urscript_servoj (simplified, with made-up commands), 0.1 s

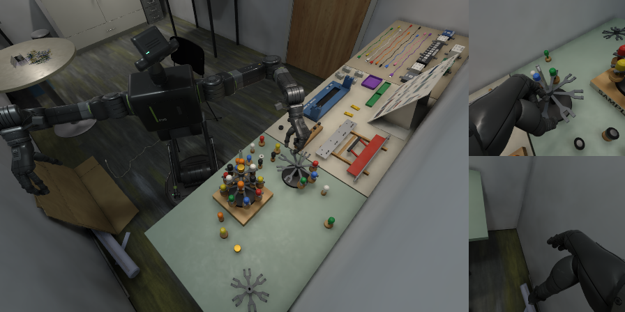R joints 116 89 -68 115 -86 90 -140, 398 -399 280, 3 20 -98, 99 -15 0, 96, tips 15 -12 123, 21 106 124, 4 106 125, -13 107 122, -28 104 102. L joints 103 112 -86 116 90 -57 36, 372 499 137, 15 -33 -93, -91 -41 0, 19, tips 15 -23 124, 15 -71 125, 7 -43 74, -10 -40 66, -21 -39 59. Torso joints 200. Base. Camera 939 182 913, -60 7 -80, 20 98 -6
right: servoj([2.0210, 1.5484, -1.1862, 2.0024, -1.5068, 1.5697, -2.4474])
right: rq_move(0)
right: set_thumb([0.015, -0.012, 0.123])
right: set_index([0.021, 0.106, 0.124])
right: set_middle([0.004, 0.106, 0.125])
right: set_ring([-0.013, 0.107, 0.122])
right: set_little([-0.028, 0.104, 0.102])
left: servoj([1.8059, 1.9612, -1.4970, 2.0299, 1.5713, -1.0016, 0.6253])
left: rq_move(204)
left: set_thumb([0.015, -0.023, 0.124])
left: set_index([0.015, -0.071, 0.125])
left: set_middle([0.007, -0.043, 0.074])
left: set_ring([-0.010, -0.040, 0.066])
left: set_little([-0.021, -0.039, 0.059])
set_torso([0.200])
set_base([0.000, 0.000, 0.0000])

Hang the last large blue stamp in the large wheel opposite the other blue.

left: servoj([1.8131, 1.9990, -1.5232, 2.0928, 1.7097, -0.9839, 0.4408])
left: rq_move(205)
left: set_thumb([0.014, -0.023, 0.124])
left: set_middle([0.007, -0.044, 0.074])
left: set_little([-0.020, -0.039, 0.059])
set_base([0.000, 0.000, -0.0001])
